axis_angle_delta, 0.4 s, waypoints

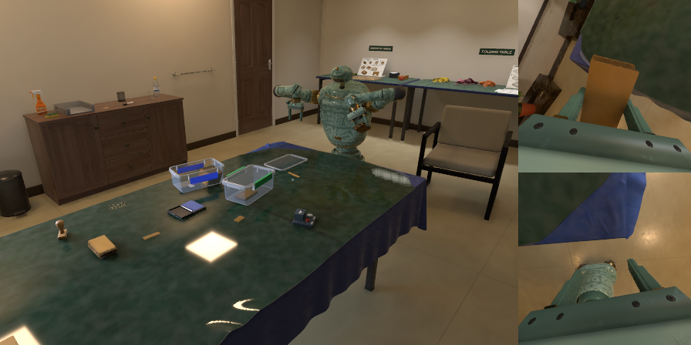R 521 -170 182, 0 0 -100, 7 -100 0, 80. L 524 342 199, 35 60 -72, 18 -80 -57, 64. Base. Camera 2647 1242 800, -71 -59 -38, -63 77 -1

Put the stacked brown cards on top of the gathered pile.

right position: 0.0 0.0 0.0
left position: 0.0 0.0 0.0; rotation: -0.83 0.32 0.45 0.5; gripper: 5.7
base: 0.6 -2.3 1.4
